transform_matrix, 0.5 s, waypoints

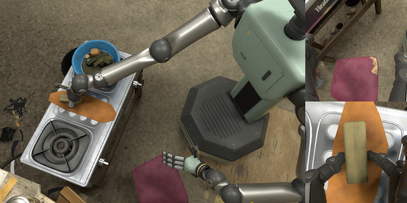R 810 -336 550, 37 -22 -90, -51 -86 1, 30, tips 0 -25 145, 23 78 145, 0 23 146, -23 78 145. L 454 120 559, 24 -72 -65, -93 3 -38, 126, tips 0 76 145, 23 -74 147, 0 -74 147, -23 -74 147. Camera 665 235 1703, -17 -32 -93, -91 42 2
right matrix: 0.778 -0.511 0.366 0.810 -0.459 -0.860 -0.224 -0.336 0.429 0.006 -0.903 0.550; gripper: 0.030; thumb: 0.000 -0.025 0.145; index: 0.023 0.078 0.145; middle: 0.000 0.023 0.146; ring: -0.023 0.078 0.145
left matrix: -0.292 -0.926 0.239 0.454 -0.690 0.031 -0.723 0.120 0.662 -0.376 -0.649 0.559; gripper: 0.126; thumb: 0.000 0.076 0.145; index: 0.023 -0.074 0.147; middle: 0.000 -0.074 0.147; ring: -0.023 -0.074 0.147

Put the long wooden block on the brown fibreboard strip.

right matrix: 0.775 -0.515 0.365 0.810 -0.465 -0.857 -0.222 -0.336 0.427 0.002 -0.904 0.538; gripper: 0.015; thumb: 0.000 -0.009 0.140; middle: 0.000 -0.001 0.137
left matrix: -0.293 -0.926 0.239 0.454 -0.690 0.032 -0.723 0.120 0.662 -0.377 -0.648 0.560
